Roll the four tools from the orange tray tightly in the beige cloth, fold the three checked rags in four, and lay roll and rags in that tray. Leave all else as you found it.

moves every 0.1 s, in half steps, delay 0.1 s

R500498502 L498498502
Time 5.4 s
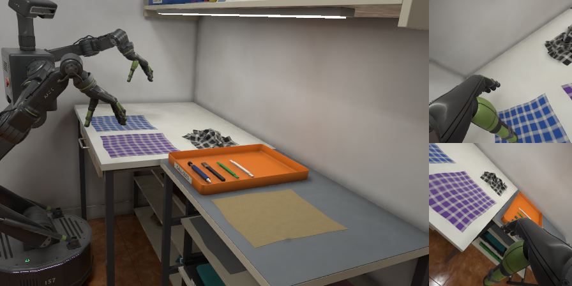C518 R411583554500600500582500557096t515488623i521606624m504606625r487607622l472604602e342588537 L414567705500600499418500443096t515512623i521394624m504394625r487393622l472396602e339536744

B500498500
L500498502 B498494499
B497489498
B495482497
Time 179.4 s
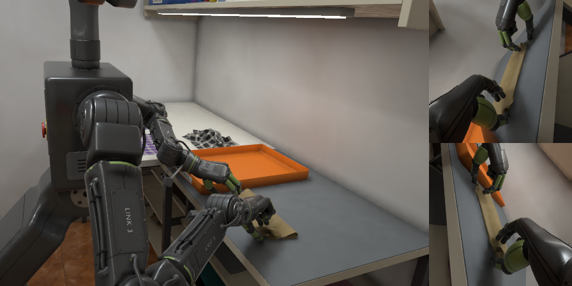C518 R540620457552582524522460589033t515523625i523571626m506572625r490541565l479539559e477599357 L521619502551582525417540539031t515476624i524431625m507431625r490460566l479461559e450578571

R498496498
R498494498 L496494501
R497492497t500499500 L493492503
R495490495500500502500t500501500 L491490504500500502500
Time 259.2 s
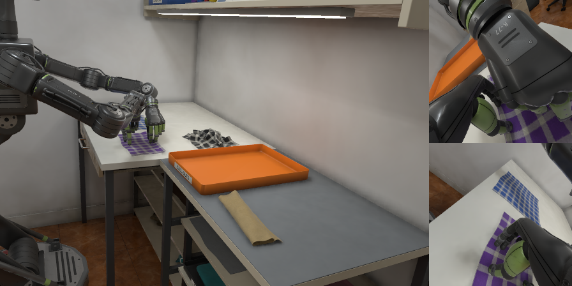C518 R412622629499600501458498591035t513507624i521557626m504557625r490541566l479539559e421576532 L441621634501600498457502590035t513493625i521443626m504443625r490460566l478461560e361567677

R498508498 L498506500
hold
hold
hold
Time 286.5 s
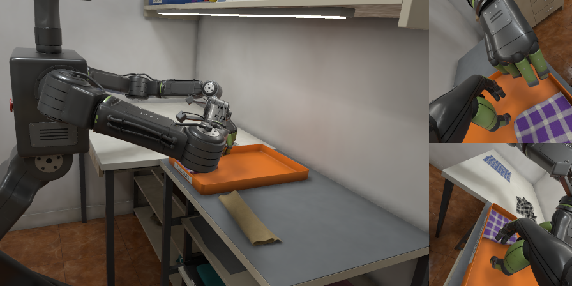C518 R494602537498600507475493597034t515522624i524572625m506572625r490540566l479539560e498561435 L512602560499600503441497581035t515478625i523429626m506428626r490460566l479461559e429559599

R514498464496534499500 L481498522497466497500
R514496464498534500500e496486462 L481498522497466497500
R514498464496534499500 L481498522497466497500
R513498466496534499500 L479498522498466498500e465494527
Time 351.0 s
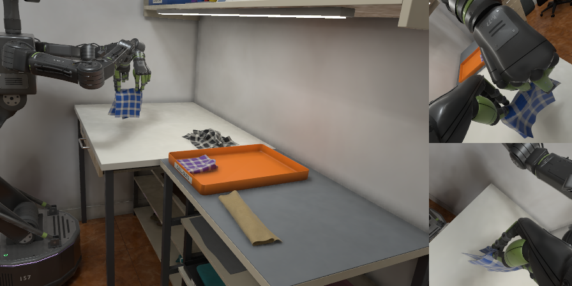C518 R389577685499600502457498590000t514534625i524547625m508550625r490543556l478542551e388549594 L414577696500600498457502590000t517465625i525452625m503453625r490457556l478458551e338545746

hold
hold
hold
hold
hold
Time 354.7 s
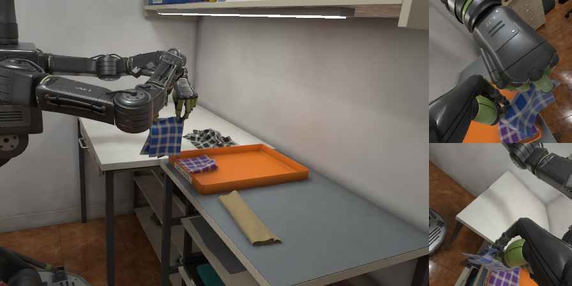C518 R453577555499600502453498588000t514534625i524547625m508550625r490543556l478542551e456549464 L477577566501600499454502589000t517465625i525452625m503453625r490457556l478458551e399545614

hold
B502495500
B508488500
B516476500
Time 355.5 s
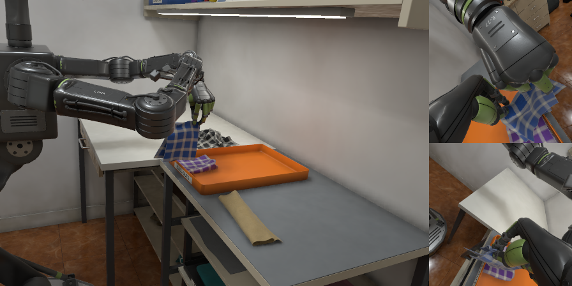C518 R471577544499600501453498588000t514534625i524547625m508550625r490543556l478542551e470549454 L495577555501600498454502589000t517465625i525452625m503453625r490457556l478458551e414545604

B534447501
B533449501
B530453500
B526459500
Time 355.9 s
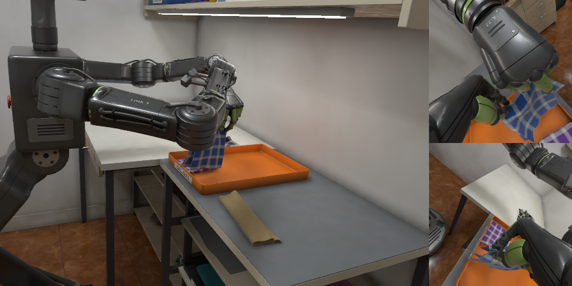C518 R494577531499600502453498588000t514534625i524547625m508550625r490543556l478542551e494549441 L518577542500600498453502588000t517465625i525452625m503453625r490457556l478458551e437545591

B521468500
B514479500
B507490500
hold
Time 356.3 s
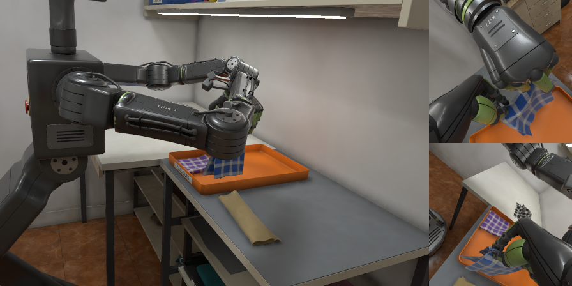C518 R507577523498600502453498588000t514534625i524547625m508550625r490543556l478542551e509549432 L531577534500600499453501588000t517465625i525452625m503453625r490457556l478458551e452545582

hold
hold
hold
hold
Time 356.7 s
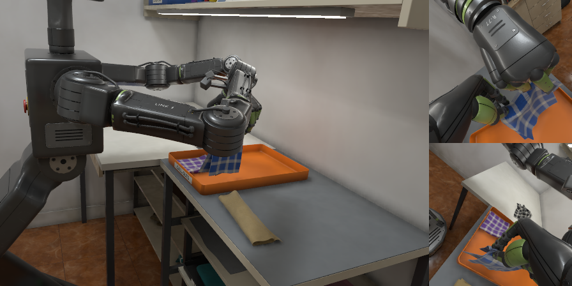C518 R506576524499600501453498588000t514534625i524547625m508550625r490543556l478542551e509549432 L530577535501600498453502588000t517465625i525452625m503453625r490457556l478458551e452545582

hold
hold
hold
hold
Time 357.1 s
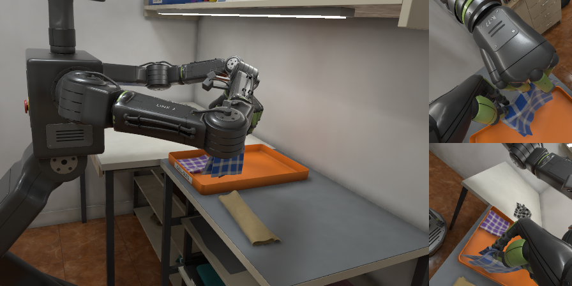C518 R506577523499600501453498588000t514534625i524547625m508550625r490543556l478542551e509549432 L530577534501600498453502588000t517465625i525452625m503453625r490457556l478458551e452545582

hold
hold
hold
hold
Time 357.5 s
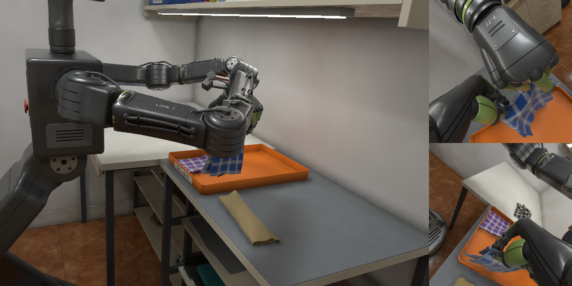C518 R506577523499600501453498588000t514534625i524547625m508550625r490543556l478542551e509549432 L530577534501600498453502588000t517465625i525452625m503453625r490457556l478458551e452545582

hold
hold
hold
hold
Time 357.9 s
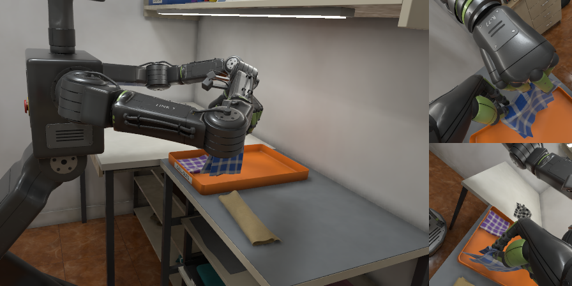C518 R506577523499600501453498588000t514534625i524547625m508550625r490543556l478542551e509549432 L530577534501600498453502588000t517465625i525452625m503453625r490457556l478458551e452545582

hold
hold
hold
hold
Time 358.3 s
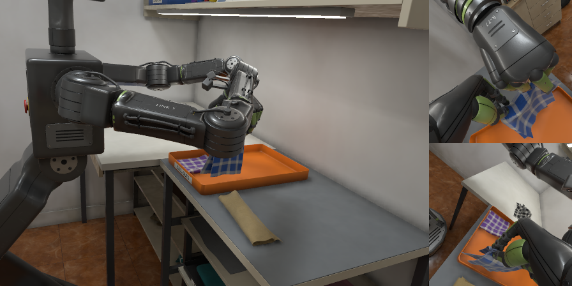C518 R506577523499600501453498588000t514534625i524547625m508550625r490543556l478542551e509549432 L530577534501600498453502588000t517465625i525452625m503453625r490457556l478458551e452545582

hold
hold
hold
hold
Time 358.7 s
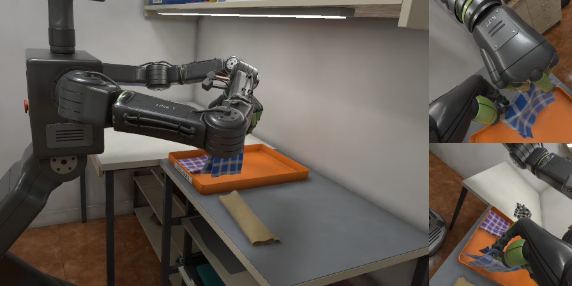C518 R506577523499600501453498588000t514534625i524547625m508550625r490543556l478542551e509549432 L530577534501600498453502588000t517465625i525452625m503453625r490457556l478458551e452545582

hold
hold
hold
hold
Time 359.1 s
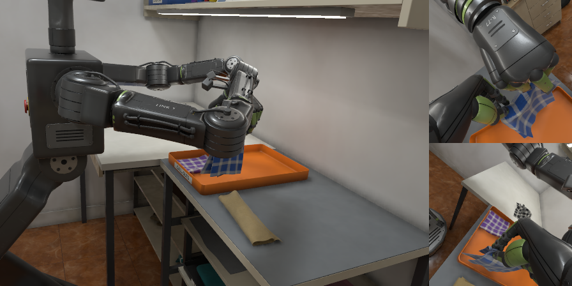C518 R506577523499600501453498588000t514534625i524547625m508550625r490543556l478542551e509549432 L530577534501600498453502588000t517465625i525452625m503453625r490457556l478458551e452545582

hold
R501498496497500497500 L501498496497500497500
R506498493491502496500 L506498493491502494500
R513498488481504492500 L513500486481504492500
R518500483476504489500 L518502481476504489500
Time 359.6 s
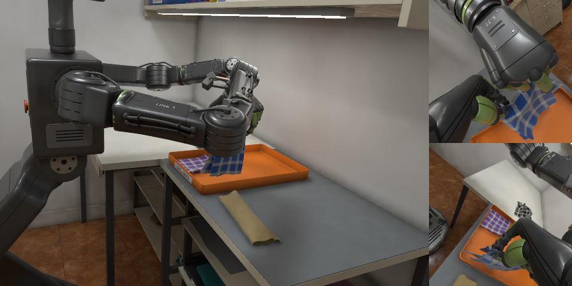C518 R508577522501600497454503589000t514534625i524547625m508550625r490543556l478542551e510547433 L532577533503600494454507589000t517465625i525452625m503453625r490457556l478458551e453547581

R521502480472504486500 L521502480474502486500
R521502480472504486500 L521504480472502486500
R518506483472504486500 L518508483472504486500
R515512489474502486500 L515514489472504486500
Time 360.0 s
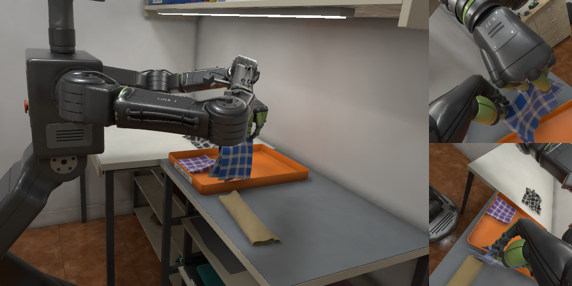C518 R513578518509597479457523588000t514534625i524547625m508550625r490543556l478542551e510543436 L537578529511597477457526587000t517465625i525452625m503453625r490457556l478458551e453552579

R509520498476502487500 L509520496474502486500
R503524507478500489500 L503524505478500489500
R494524519481500492500 L494524519483500492500
R487522530487500493500 L487522530487500493500
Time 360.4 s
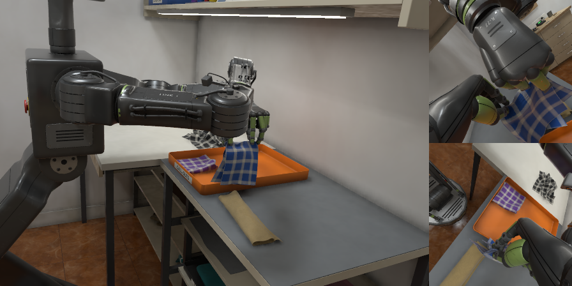C518 R516583516518590461461543581000t514534625i524547625m508550625r490543556l478542551e511541445 L540582527520588458462547580000t517465625i525452625m503454625r490457556l478458551e450563579

R481522539491500494500 L481522539491500496500
R478522544495500497500e497502551 L478522544495500497500
R478522546495500497500e495502552 L476522546495500497500
R480522545495500497500e493506552 L476524544495500497500
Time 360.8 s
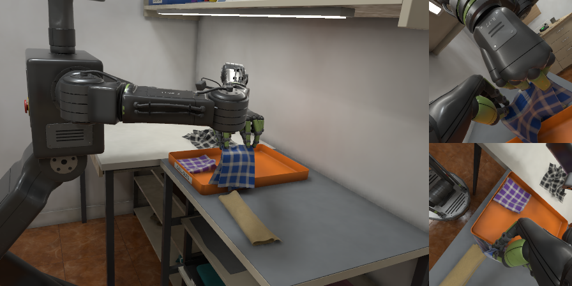C518 R512588525521587455463550578000t514534625i524547625m508550625r490543556l478542551e510541456 L537587536523585453464553577000t517465625i525452625m503454625r490457556l478458551e445569584

R480528543497500497500e492510547 L479528542494500499500
R481530541497500497500 L479528539496500499500
R480532537497500497500 L479532539496500499500
R480532537497500497500 L480532537
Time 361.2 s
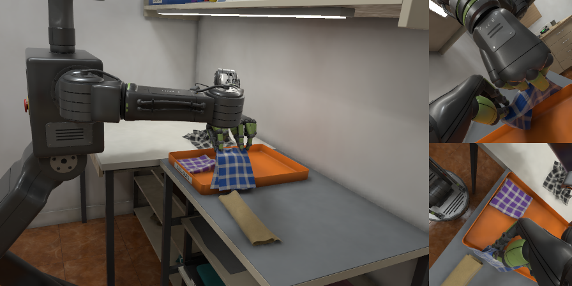C518 R509593533522585452464553577000t514534625i524547624m508550625r490543556l478542551e509543463 L533593544524583450464556575000t517465625i525452625m503454625r490457556l478458551e441572586

R482532537 L480532537497500497500
R482534537497500497500 L480534537
R482532535 L480532535496500499500e490508510
R483532531498500498500 L483530531
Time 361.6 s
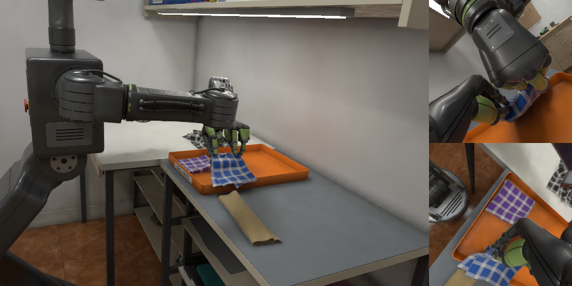C518 R505601541524583450465556575000t514534625i524547624m508550625r490543556l478542551e506546473 L529601552525581448465558574000t517465625i525452625m503454625r490457556l478458551e438576588

R486532528 L483532529498500500500
R486530526498500500500 L484530525
R487528524 L487530524
R487528522500498498500 L488528520
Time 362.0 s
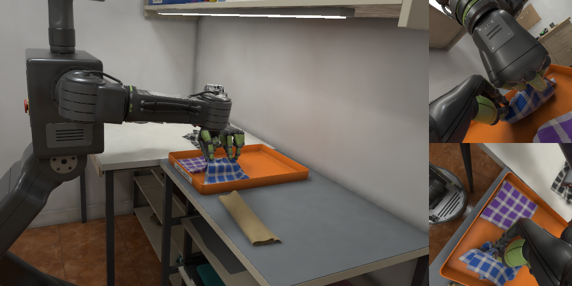C518 R501609548524582448465557574000t514534625i524547624m508550625r490543556l478542551e501551482 L525609559526580446465560572000t517465625i525452625m503453625r490457556l478458551e435578590

R492524517500498498500 L489524514
R494520511 L492520510500500500500
R495514505 L494514507
R497510503 L495508503
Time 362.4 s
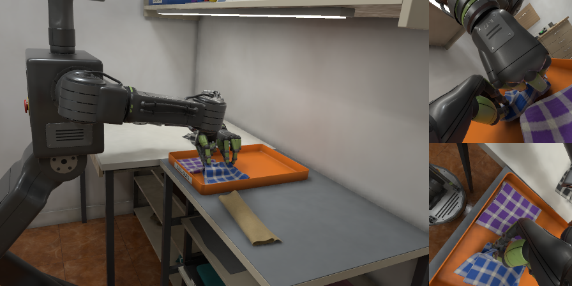C518 R500614552525582448465558574000t514534625i524547624m508550625r490543556l478542551e499553485 L524614563526580446465560572000t517465625i525452625m503453625r490457556l478458551e435579589

Re497498503
L498498498
hold
hold
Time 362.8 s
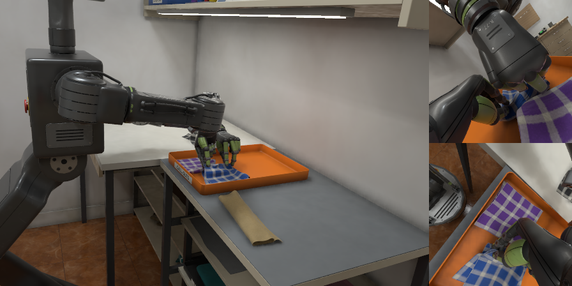C518 R499615553525582448465557574000t514534625i524547624m508550625r490543556l478542551e499553486 L523615563526580446465560572000t517465625i525452625m503453625r490457556l478458551e436579589

hold
hold
R499498496 L499496496
R499498494 L499496494
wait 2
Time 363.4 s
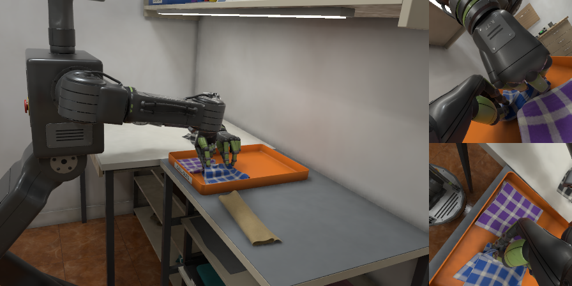C518 R499615552525582448465557574000t514534625i524547624m508550625r490543556l478542551e499553486 L524615563526580446465560572000t517465625i525452625m503453625r490457556l478458551e436579589

hold
R499490494502500500500 L499490494
R503482488506500501500 L503482488504500501500
R507470479509500504500 L507468479510500502500
R510460472511500506500 L508458473513500505500
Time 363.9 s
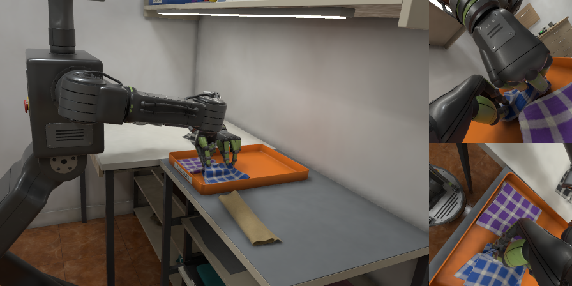C518 R500614552524583450465556575000t514534625i524547624m508550625r490543556l478542551e500552484 L524614562525581447465559573000t517465625i525452625m503454625r490457556l478458551e435579589

R511450470515500507500 L511450470515500507500
R511446470517500508500 L511446470517500508500
R509442469520500511500 L511442470521500509500e518456510
R508440471522500511500 L508438471522500511500
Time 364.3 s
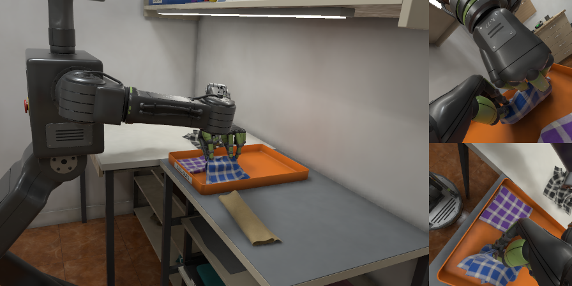C518 R503603545519590460462544581000t514534625i524547624m508550625r490543556l478542551e507549469 L527603556520588457462547580000t517465625i525452625m503453625r490457556l478458551e437572592

R506438473526500512500e517486438 L506434473526500512500
R504436472528500514500 L504434474528500512500
R501434476528500514500 L501434478528500512500
R496436479528500514500 L498434479528500512500
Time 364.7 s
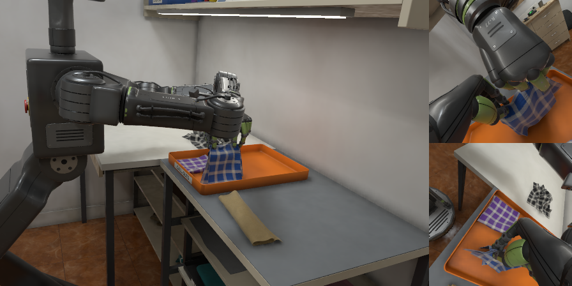C518 R504591541512596476459527587000t514534625i524547624m508550625r490543556l478542551e510548458 L528591552513595473459530586000t517465625i525452625m503453625r490457556l478458551e441563592

R491440484526500514500 L493438484528500512500
R490448490524500511500 L490444490526500512500
R489460494519500508500 L491458494519500508500
R493474496513500507500 L493472496513500505500
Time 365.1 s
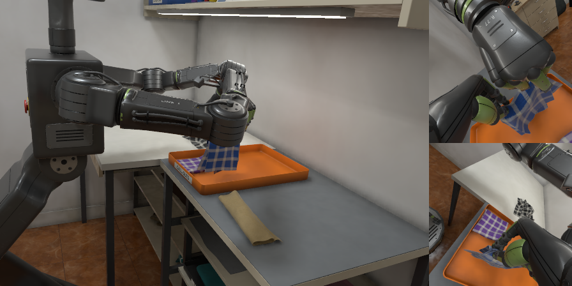C518 R503579538502600496457505590000t514534625i524547624m508550625r490543556l478542551e510548447 L527579549504600493458508590000t517465625i525452625m503453625r490457556l478458551e447550590

R496488499
L496496499502500502500
R496498501
L498496500
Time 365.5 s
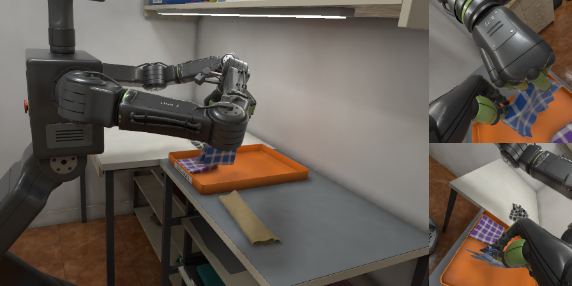C518 R502576538499600501457498590000t514534625i524547624m508550625r490543556l478542551e510549445 L526576549501600499457502590000t517465625i525452625m503453625r490457556l478458551e448547589

hold
hold
hold
R498498502
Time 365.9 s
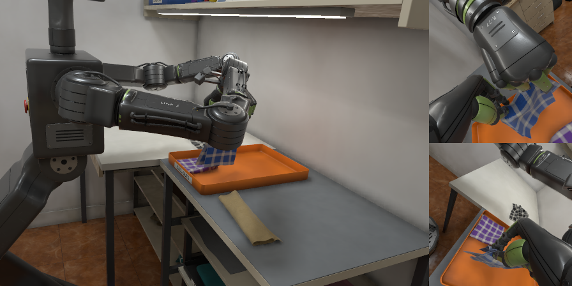C518 R502575538499600501457499590000t514534625i524547624m508550625r490543556l478542551e510549445 L526575548501600499457502590000t517465625i525452625m503453625r490457556l478458551e448546588

R497498503 L496500501
hold
L498498502
hold
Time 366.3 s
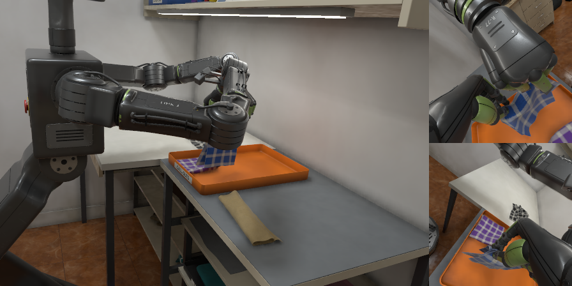C518 R502576538499600501457499590000t514534625i524547624m508550625r490543556l478542551e510549445 L526576549501600498457502590000t517465625i525452625m503453625r490457556l478458551e448547589

hold
hold
hold
R496498499
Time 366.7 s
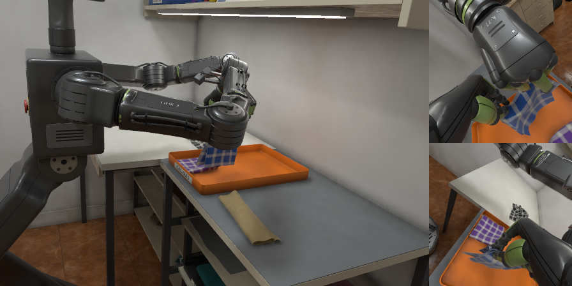C518 R502575538499600501457499590000t514534625i524547624m508550625r490543556l478542551e510549445 L526575549501600498457502590000t517465625i525452625m503453625r490457556l478458551e448546588

hold
B497504500
B490513499
B482525499
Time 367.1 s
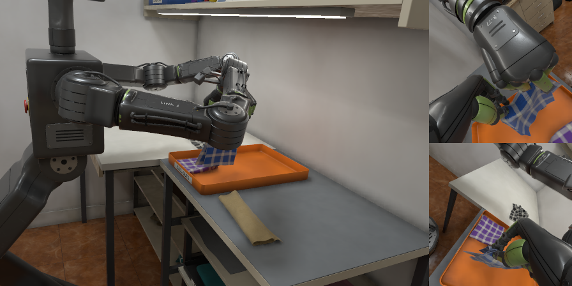C518 R502576538499600501457498590000t514534625i524547624m508550625r490543556l478542551e510549445 L526576549500600499457501590000t517465625i525452625m503453625r490457556l478458551e448546589

B475535499
B469543499
B465548498
B464550498
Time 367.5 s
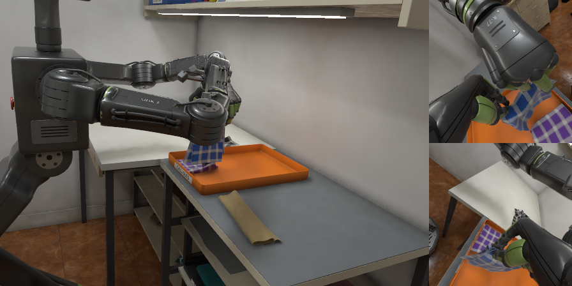C518 R486575546499600501458499591000t514534625i524547624m508550625r490543556l478542551e495549453 L511575556501600499458502591000t517465625i525452625m503453625r490457556l478458551e432547597

B463551498
B465548498
B469543498
B475536498
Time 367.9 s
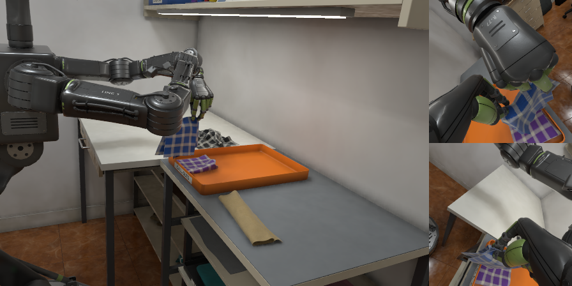C518 R463575558500600501458499591000t514534625i524547624m508550625r490543556l478542551e471549465 L487575568501600498458502591000t517465625i525452625m503453625r490457556l478458551e410546608

B481527499
B488515499
B496507500
B500508500
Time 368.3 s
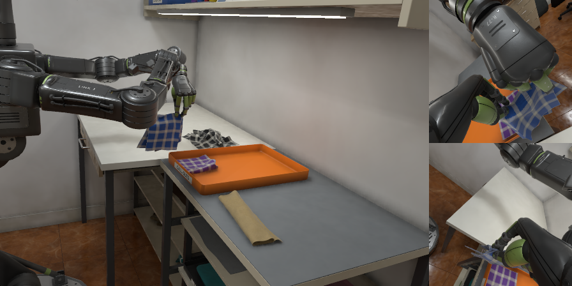C518 R449575565500600501458499591000t514534625i524547624m508550625r490543556l478542551e457549472 L474575575501600498458502591000t517465625i525452625m503453625r490457556l478458551e397546615

B501518500
B500531500
B499543500
B499552500
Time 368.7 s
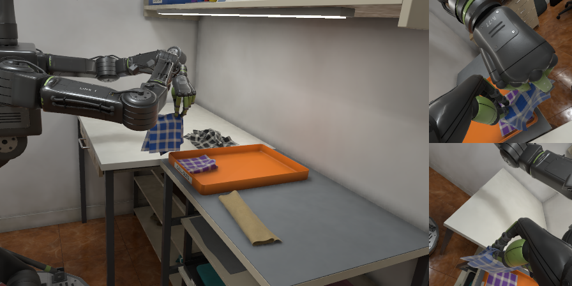C518 R447576572499600502459498591000t514534625i524547624m508550625r490543556l478542551e452549483 L472576582500600499459501591000t517465625i525452625m503453625r490457556l478458551e391547627

B499558500
B499561500
B499561499
L499498496 B500559499
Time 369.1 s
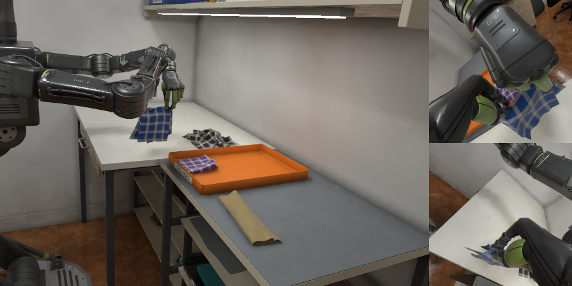C518 R435576596499600501459499591000t514534625i524547624m508550625r490543556l478542551e441549505 L459575606501600498459502591000t517465625i525452625m503453625r490457556l478458551e380546649

B500555500
B500548500
B500539500
B500529500
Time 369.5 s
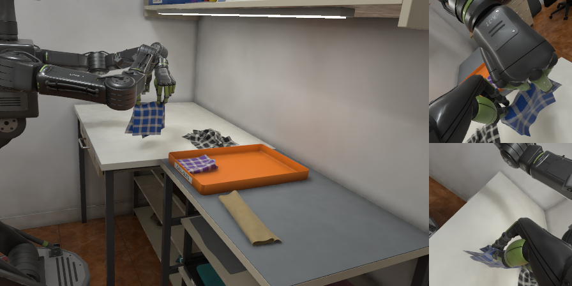C518 R426576614500600501459499591000t514534625i524547624m508550625r490543556l478542551e433549521 L450575625501600498459502591000t517465625i525452625m503453625r490457556l478458551e373546665

R502498492502500500500 B500518500
R502498492
hold
hold
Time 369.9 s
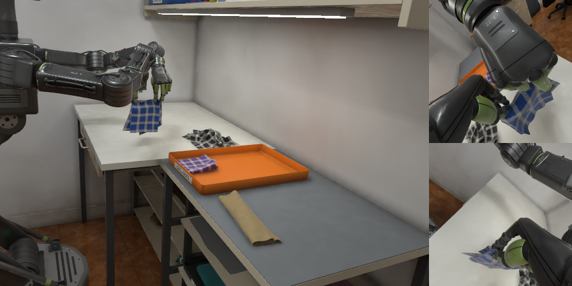C518 R422575622499600501459499591000t514534625i524547624m508550625r490543556l478542551e429549528 L447575632501600498459502591000t517465625i525452625m503453625r490457556l478458551e369546672

hold
hold
hold
hold
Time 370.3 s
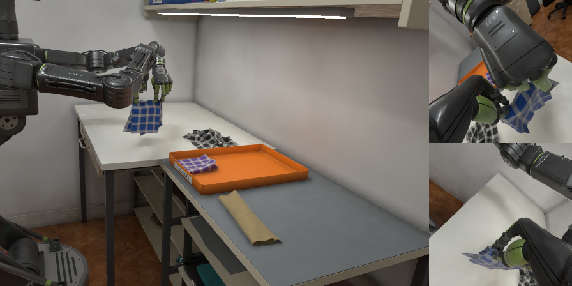C518 R422576621499600502459498591000t514534625i524547624m508550625r490543556l478542551e429549528 L447575631501600498459502591000t517465625i525452625m503453625r490457556l478458551e369546672

hold
hold
hold
hold
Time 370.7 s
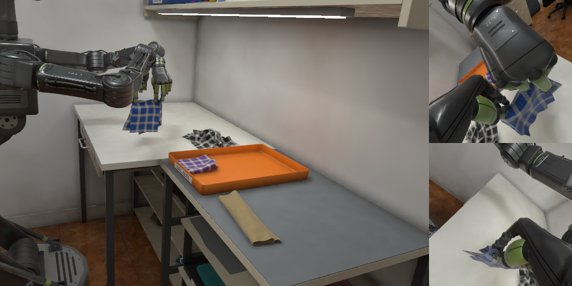C518 R422575621499600502459498591000t514534625i524547624m508550625r490543556l478542551e429549528 L447576632501600498459502591000t517465625i525452625m503453625r490457556l478458551e369546673

hold
hold
hold
hold
